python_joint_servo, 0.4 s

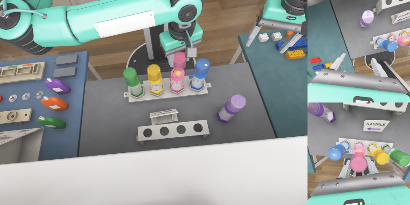R joints 73 13 -88 107 -107 93 -102, 450 51 210, 0 0 -100, 26 -96 0, 47. L joints 106 61 -117 122 90 -74 34, 483 294 271, 1 -2 -100, -43 -90 1, 80. Torso joints 686. Base. Camera 792 -22 672, -39 -5 -92, 9 99 -9
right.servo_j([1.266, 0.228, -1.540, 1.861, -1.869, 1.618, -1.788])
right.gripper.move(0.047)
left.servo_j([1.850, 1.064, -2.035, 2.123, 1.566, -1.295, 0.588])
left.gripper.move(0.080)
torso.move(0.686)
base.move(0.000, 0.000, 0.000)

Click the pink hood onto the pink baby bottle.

right.servo_j([1.265, 0.228, -1.541, 1.860, -1.870, 1.616, -1.790])
right.gripper.move(0.040)
left.servo_j([1.838, 1.076, -2.043, 2.112, 1.550, -1.294, 0.570])
